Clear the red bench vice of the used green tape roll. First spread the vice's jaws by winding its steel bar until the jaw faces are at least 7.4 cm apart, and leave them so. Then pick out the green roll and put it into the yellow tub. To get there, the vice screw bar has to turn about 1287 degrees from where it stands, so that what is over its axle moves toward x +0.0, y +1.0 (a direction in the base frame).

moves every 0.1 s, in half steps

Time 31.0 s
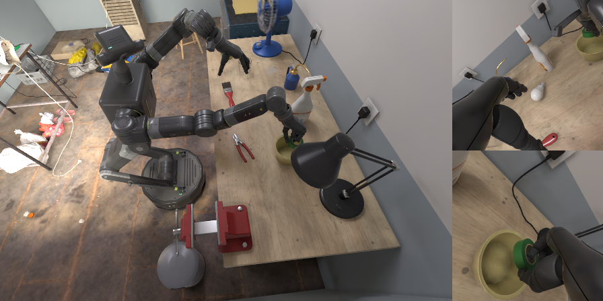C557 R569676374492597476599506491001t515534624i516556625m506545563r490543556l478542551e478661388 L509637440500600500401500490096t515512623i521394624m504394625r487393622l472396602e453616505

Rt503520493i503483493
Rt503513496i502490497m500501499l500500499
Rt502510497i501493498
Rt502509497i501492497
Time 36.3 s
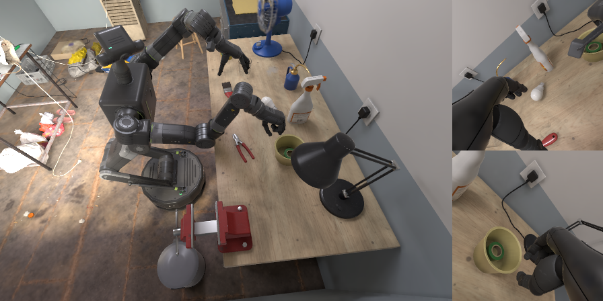C557 R550664375517595475598482497012t515528624i516567625m507543574r490540566l479539559e475685390 L509637440500600500400500490096t515512623i521394624m504394625r487393622l472396602e453616505

hold
hold
hold
hold
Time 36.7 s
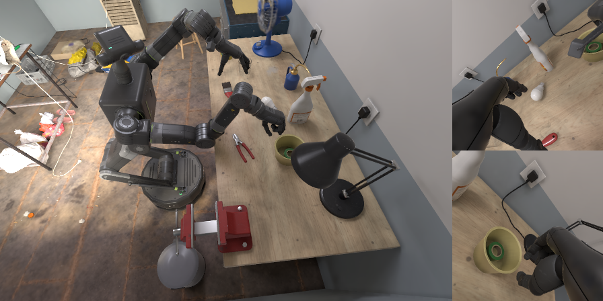C557 R550664375517595475598482497012t515528624i516567625m507543574r490540566l479539559e475685390 L509637440500600500400500490096t515512623i521394624m504394625r487393622l472396602e453616505

done
